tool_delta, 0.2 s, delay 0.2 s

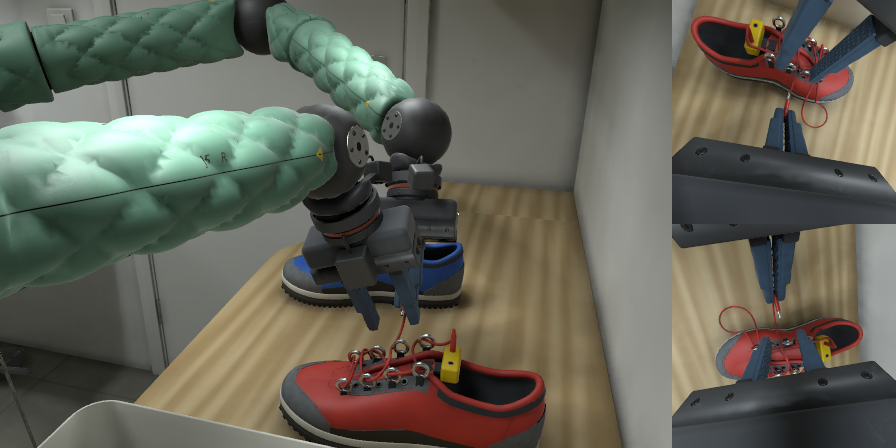R 57 340 557, 35 93 14, 92 -31 -25, 36. L 81 357 620, -9 85 -51, -97 5 25, 4. Base. Camera 467, 0 38 92, 100 1 0

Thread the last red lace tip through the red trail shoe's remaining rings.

R458501485496494499500 L518495526493505499496 B500500500
